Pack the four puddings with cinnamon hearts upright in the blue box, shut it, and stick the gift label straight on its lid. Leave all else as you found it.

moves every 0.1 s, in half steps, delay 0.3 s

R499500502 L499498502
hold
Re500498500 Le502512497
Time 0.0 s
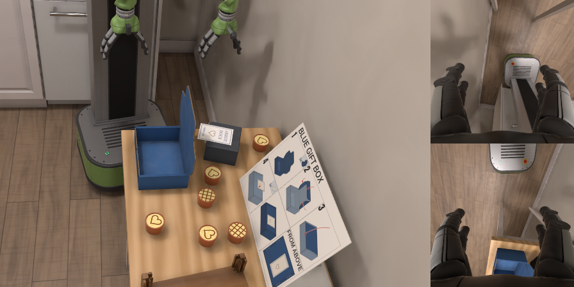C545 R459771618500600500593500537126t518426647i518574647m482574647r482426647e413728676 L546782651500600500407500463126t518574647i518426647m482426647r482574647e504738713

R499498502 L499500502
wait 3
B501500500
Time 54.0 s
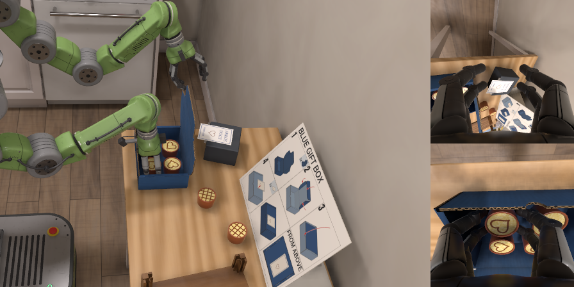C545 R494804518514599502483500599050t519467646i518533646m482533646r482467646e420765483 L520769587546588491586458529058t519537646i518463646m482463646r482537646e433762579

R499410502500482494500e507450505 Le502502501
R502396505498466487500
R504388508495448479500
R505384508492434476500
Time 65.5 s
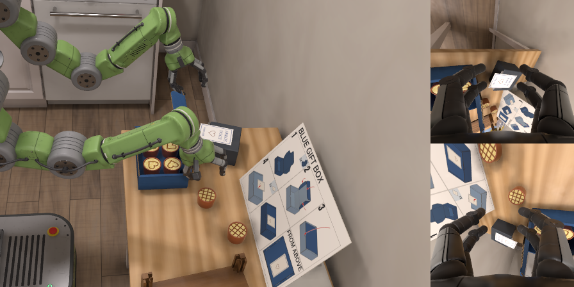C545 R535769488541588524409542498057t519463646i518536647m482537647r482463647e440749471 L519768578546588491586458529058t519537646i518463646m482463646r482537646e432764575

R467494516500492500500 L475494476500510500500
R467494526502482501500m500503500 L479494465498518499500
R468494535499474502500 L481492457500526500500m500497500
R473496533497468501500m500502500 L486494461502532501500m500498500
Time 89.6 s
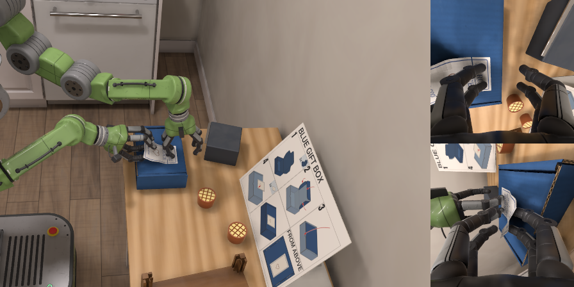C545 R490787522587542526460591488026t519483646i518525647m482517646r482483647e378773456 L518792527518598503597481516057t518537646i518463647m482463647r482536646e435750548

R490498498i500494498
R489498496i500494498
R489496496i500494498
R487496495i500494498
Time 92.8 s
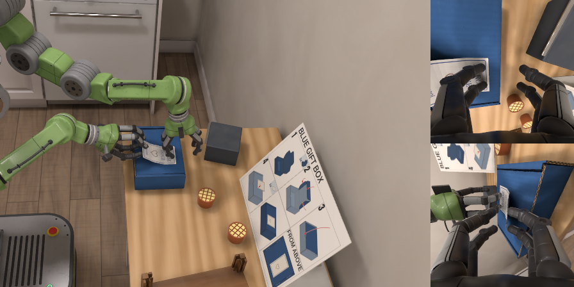C545 R483786520587542526460591488018t518483646i518517646m482517646r482483647e375771451 L517792527518598503597482516058t518537646i518463647m482463647r482536646e435750548

R479454452507500475500 L499514504m500498500
R477440451512500462500 L499506504i500500501
R475434457514500454500 L497496503
R477444468512498460500 L485490499
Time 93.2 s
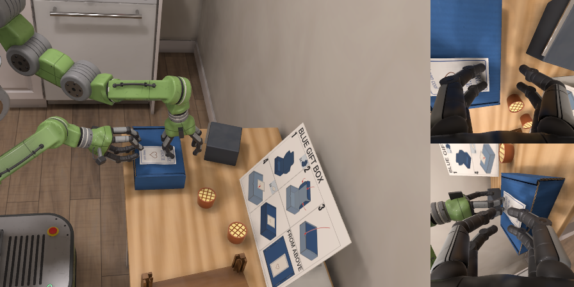C545 R480779512590534527468594490018t518483646i518517646m482517646r482483647e366769445 L517792527518598503597482516058t518537646i518463647m482463646r482536646e435750547

R481460481508498471500 L470486495m500501500
R488478491504500482500 L450490491i500500499
R494492500501500492500 L441498487500502500500
Re499516504 L457508489
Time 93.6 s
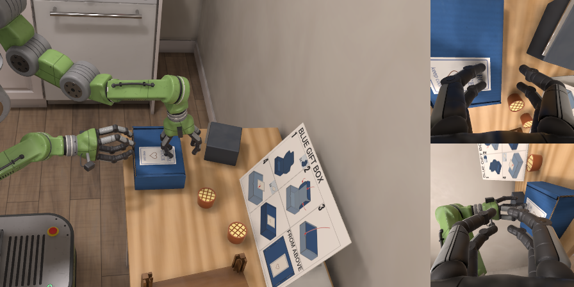C545 R476768504595507529493600498018t518483646i518517646m482517646r482483647e355766439 L515790526519598503597481516058t518537646i518463647m482462647r482536646e433751548

Re499514504 L481514495
L496516499
L499516502
R497498501
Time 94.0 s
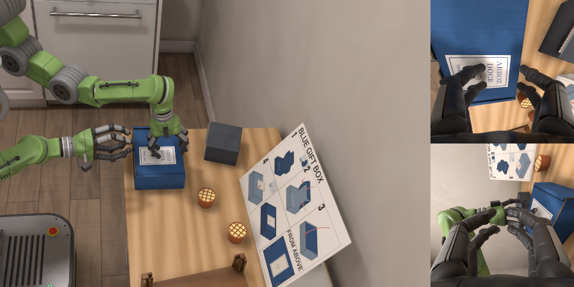C545 R475766504595503530497600499018t518483646i518517646m482517646r482483647e354768439 L506791524519598503597480515058t518537646i518463647m482463647r482536646e426755548

L495504502
L491496501499500504500
L483490500498500510500i500499501
L467492499497500520500
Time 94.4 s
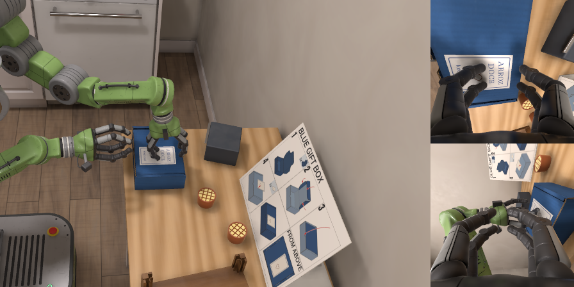C545 R475766504596503529497600499018t518483646i518517646m482517646r482483647e354768439 L506792524519598503597481515057t518537646i518464646m482464646r482536646e426755548

L453502496497500526500
L463512495497500520500
L484516498
L496518501
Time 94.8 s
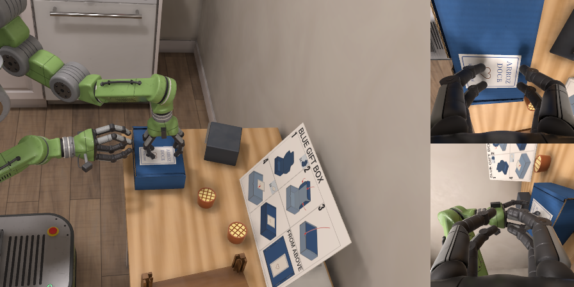C545 R475766504596503529497600499018t518483646i518517646m482517646r482483647e354768438 L500792523506600501599494516058t518537646i518463647m482463646r482537646e427752548

R499500502 L497516501
L497518501
Lr500501501
hold
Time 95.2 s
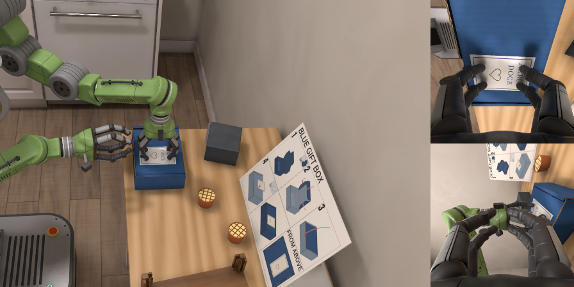C545 R475766504596503529497600499018t518483646i518517646m482517646r482483647e354768439 L498794522502600500599498516058t518537646i518463646m482464646r482536646e427752548

hold
Rt500494500i500506500m500506500r500494500 L497504501t501506500i500495500m500493500r500508501
Rt500488500i500512500m500511500r500488500 L497490503t501511500i500490500m500488500r500513501
Rt500484500i500516500m500516500r500484500 L497470509t500509500m500491500r500514501
Rt500483500i500518500m500518500r500482500 L493450519499500497500t500504500i500495500m500496500r500507500
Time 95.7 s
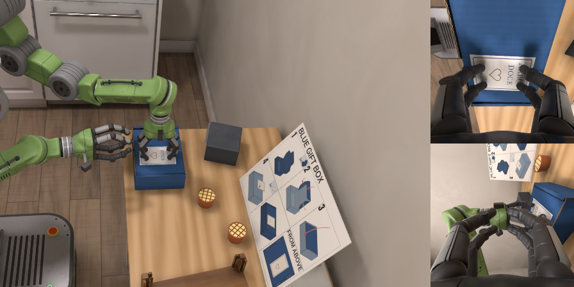C545 R475766504596503529497600499020t518482647i518518646m482518646r482482647e354768439 L498794522502600500599498516060t518538646i518462647m482462646r482537646e427752548

Rt500483500i500519500m500519500r500481500 L483452547494500494500i500499500r500500499e477484530
Re499502502 L474460578493500491500t500499500i500501500r500497499e456490546
L469466593491502488500m500501500e449498552
L470468595491502488500r500499500
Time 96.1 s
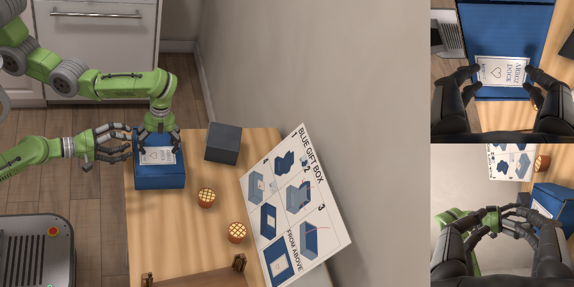C545 R475766504596503529497600499061t518461647i518538647m482538647r482462647e354768439 L496786527504600499599496516077t519546646i518454646m482454647r482548647e424748551

L472466594491502488500
L473468592491500488500
L473470588493500491500
L473472580495502492500
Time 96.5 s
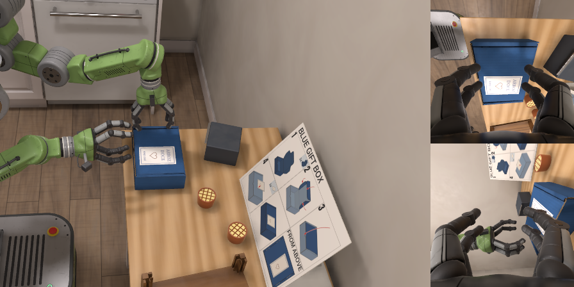C545 R475766504595503530497600499074t518455647i518545646m482545646r482455647e354768439 L490779547514599492598488515075t519546646i518454646m482454647r482546646e413749561

L481478559496502492500
L488486538498500495500
L493494519498500499500
hold
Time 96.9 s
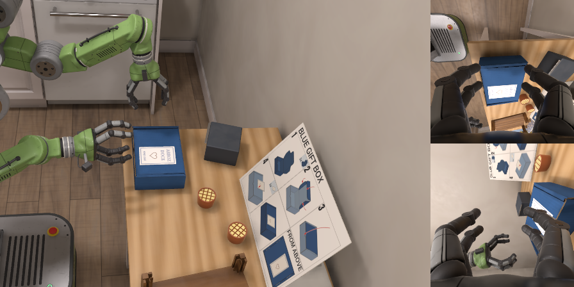C545 R475766504595503529497600499074t518455647i518545646m482545646r482455647e354768439 L486773563521597487597481515075t519546646i518454646m482455647r482546646e406750568

hold
hold
hold
hold
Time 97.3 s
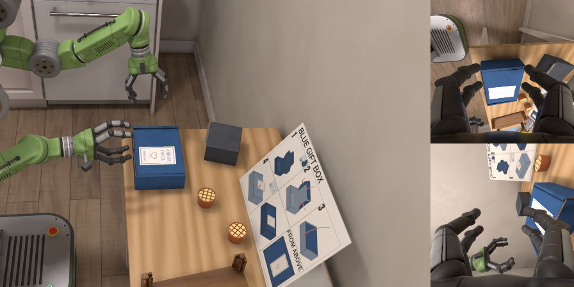C545 R475766504596503529497600499074t518455647i518545646m482545646r482455647e354768439 L485772565521597486597481515075t519546646i518454646m482455647r482546646e405750569

hold
hold
R496498499
hold
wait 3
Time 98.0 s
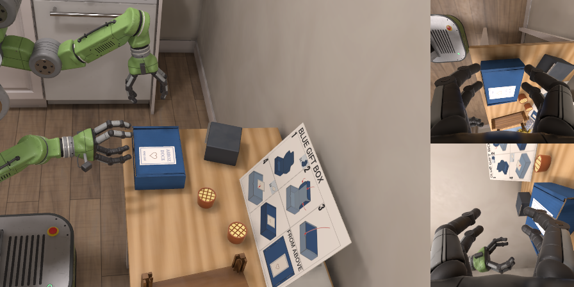C545 R475766504596503529497600499074t518455647i518545646m482545646r482455647e354768438 L485772565521597486597481515075t519546646i518454646m482455647r482546646e405750569

hold
hold
hold
hold
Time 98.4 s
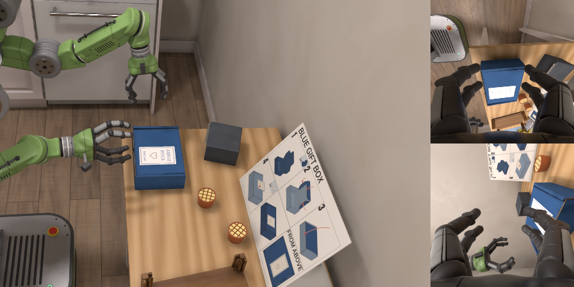C545 R475766504596503529497600499074t518455647i518545646m482545646r482455647e354768438 L485772565521597486597481515075t519546646i518454646m482455647r482546646e405750569

hold
hold
hold
hold
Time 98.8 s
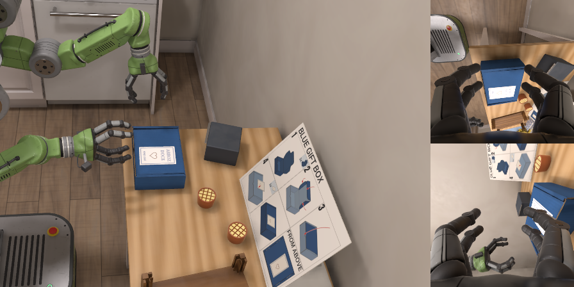C545 R475766504596503529497600499074t518455647i518545646m482545646r482455647e354768438 L485772565521597486597481515075t519546646i518454646m482455647r482546646e405750569

done
